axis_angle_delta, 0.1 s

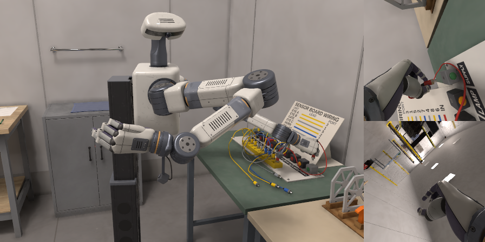R -99 -525 453, -76 60 25, -60 -79 8, 12, tips 15 28 125, 15 66 125, 6 44 74, -10 40 66, -22 39 59. L 804 77 111, 61 55 -56, -67 74 0, 4, tips 16 -33 124, 16 -59 126, 6 -45 63, -10 -43 56, -22 -42 51. Base. Camera 58 -1311 710, 6 96 -29, 100 -7 0

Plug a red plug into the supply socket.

right position: 0.0 0.0 0.0; gripper: 1.2; thumb: 0.0 0.0 0.0; index: 0.0 0.0 0.0; middle: 0.0 0.0 0.0; ring: 0.0 0.0 0.0; little: 0.0 0.0 0.0
left position: 0.0 0.0 -1.6; rotation: -0.02 -0.94 -0.33 0.1; gripper: 0.0; thumb: 0.0 -0.8 -0.2; index: 0.1 0.8 -0.2; middle: 0.0 0.0 0.0; ring: 0.0 0.0 0.0; little: 0.1 0.1 0.1
base: 0.0 0.0 0.0
